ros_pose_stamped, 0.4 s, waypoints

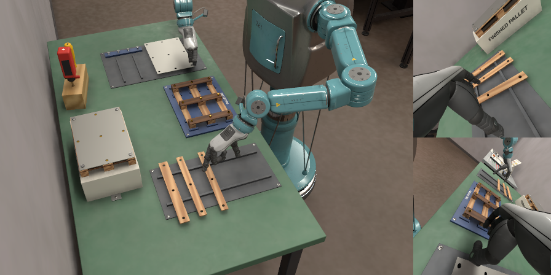R 376 -142 64, -6 3 -100, 43 90 0, 21, tips 17 22 106, 17 72 108, 6 44 74. L 577 361 64, 0 1 -100, -100 3 0, 72, tips 15 12 123, 15 -106 124, 6 -44 74. Base. Camera 1069 1065 1016, -38 -60 -70, -85 53 0
right_pose: {position: {x: 0.3761, y: -0.1421, z: 0.0637}, orientation: {x: -0.221, y: -0.975, z: -0.008, w: 0.032}}
right_gripper: {position: 0.0210}
right_thumb: {thumb_x: 0.0169, thumb_y: 0.0220, thumb_z: 0.1065}
right_index: {index_x: 0.0169, index_y: 0.0722, index_z: 0.1078}
right_middle: {middle_x: 0.0063, middle_y: 0.0436, middle_z: 0.0743}
left_pose: {position: {x: 0.5765, y: 0.3609, z: 0.0643}, orientation: {x: -0.696, y: 0.719, z: 0.003, w: 0.003}}
left_gripper: {position: 0.0718}
left_thumb: {thumb_x: 0.0148, thumb_y: 0.0121, thumb_z: 0.1227}
left_index: {index_x: 0.0154, index_y: -0.1058, index_z: 0.1236}
left_middle: {middle_x: 0.0065, middle_y: -0.0436, middle_z: 0.0744}
base: {forward: 0.0000, left: 0.0000, turn_left: 0.000}

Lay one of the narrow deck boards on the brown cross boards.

right_pose: {position: {x: 0.3765, y: -0.1422, z: 0.0636}, orientation: {x: -0.221, y: -0.975, z: -0.007, w: 0.032}}
right_gripper: {position: 0.0209}
right_thumb: {thumb_x: 0.0167, thumb_y: 0.0211, thumb_z: 0.1067}
right_index: {index_x: 0.0167, index_y: 0.0727, index_z: 0.1077}
right_middle: {middle_x: 0.0063, middle_y: 0.0438, middle_z: 0.0743}
left_pose: {position: {x: 0.5768, y: 0.3608, z: 0.0641}, orientation: {x: -0.695, y: 0.719, z: 0.002, w: 0.003}}
left_gripper: {position: 0.0716}
left_thumb: {thumb_x: 0.0148, thumb_y: 0.0122, thumb_z: 0.1227}
left_index: {index_x: 0.0153, index_y: -0.1051, index_z: 0.1236}
left_middle: {middle_x: 0.0062, middle_y: -0.0430, middle_z: 0.0741}
base: {forward: -0.0207, left: 0.0989, turn_left: -0.161}
